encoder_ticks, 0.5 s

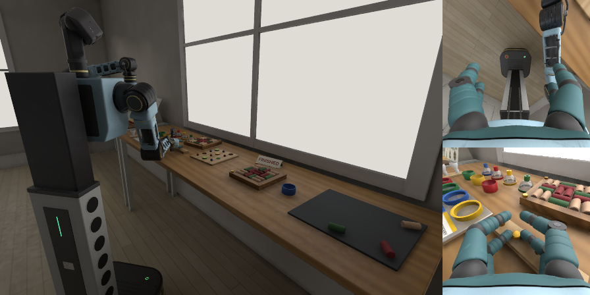R joints 18 -6 -13 68 -31 -17 121, 685 -104 844, 95 9 -31, 10 -100 0, 12, tips 19 -15 130, 19 13 130, -19 15 130, -19 -14 130. L joints 105 17 -81 102 -73 100 -2, 369 -7 1123, 0 0 -100, 0 -100 0, 112, tips 19 66 131, 19 -66 131, -19 -66 131, -19 66 131. Torso joints 718. Base. Camera -738 -724 1283, 93 20 -29, 21 -98 0
2258,1976,1903,2817,1694,1854,3423,12,19,-15,130,19,13,130,-19,15,130,-19,-14,130,3246,2240,1130,3212,1222,3186,2026,112,19,66,131,19,-66,131,-19,-66,131,-19,66,131,718,0,0,2048

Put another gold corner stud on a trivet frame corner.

2259,1976,1903,2812,1693,1854,3423,0,19,-8,128,19,3,126,-19,3,126,-19,-3,126,3246,2240,1130,3210,1222,3187,2025,112,19,66,131,19,-66,131,-19,-66,131,-19,66,131,718,0,0,2048
